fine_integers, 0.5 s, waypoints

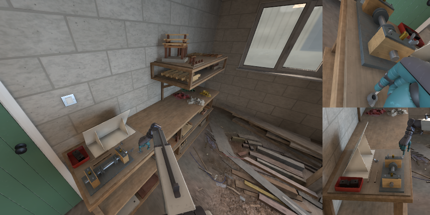R 621 -174 863, 0 0 -100, 40 92 0, 29, tips 15 14 122, 15 81 123, 6 36 87, -9 31 78, -18 32 70. Base. Camera 24 114 1685, 66 -53 -53, -62 -78 0
62093,-17379,86280,-6396,-30711,-48,2949,1505,1405,12214,1535,8076,12289,650,3632,8693,-861,3117,7840,-1813,3207,7036,0,0,0

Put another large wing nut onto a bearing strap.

63415,-16034,86530,-14783,-27698,-116,2984,1519,1375,12214,1529,8104,12287,650,3575,8639,-862,3104,7776,-1777,3280,7038,-18,-10,-5
